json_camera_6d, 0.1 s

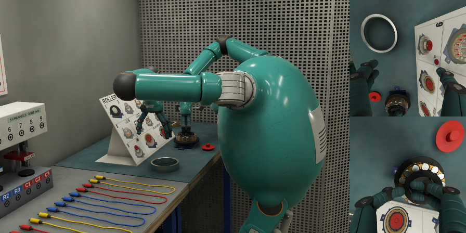R 51 75 1915, 2 97 24, -2 24 -97, 9, tips 0 -14 129, 12 12 130, -12 13 130. L -86 66 1705, 3 97 23, -87 -9 48, 123, tips 0 71 146, 12 -69 147, -12 -70 146. Base. Camera 577, -3 -97 -24
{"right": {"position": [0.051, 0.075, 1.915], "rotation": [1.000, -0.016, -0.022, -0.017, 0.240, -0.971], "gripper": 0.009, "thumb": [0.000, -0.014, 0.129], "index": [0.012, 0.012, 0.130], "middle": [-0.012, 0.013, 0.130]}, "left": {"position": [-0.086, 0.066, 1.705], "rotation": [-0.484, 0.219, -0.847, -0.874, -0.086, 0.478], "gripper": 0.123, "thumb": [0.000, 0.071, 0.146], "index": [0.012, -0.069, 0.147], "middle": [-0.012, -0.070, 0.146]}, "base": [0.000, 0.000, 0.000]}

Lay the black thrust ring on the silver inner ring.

{"right": {"position": [0.051, 0.075, 1.914], "rotation": [1.000, -0.016, -0.022, -0.018, 0.239, -0.971], "gripper": 0.000, "thumb": [0.000, -0.010, 0.127], "index": [0.012, 0.008, 0.128], "middle": [-0.012, 0.009, 0.128]}, "left": {"position": [-0.086, 0.066, 1.705], "rotation": [-0.484, 0.218, -0.847, -0.874, -0.086, 0.478], "gripper": 0.124, "thumb": [0.000, 0.071, 0.146], "index": [0.012, -0.070, 0.147], "middle": [-0.012, -0.070, 0.147]}, "base": [0.000, 0.000, 0.000]}
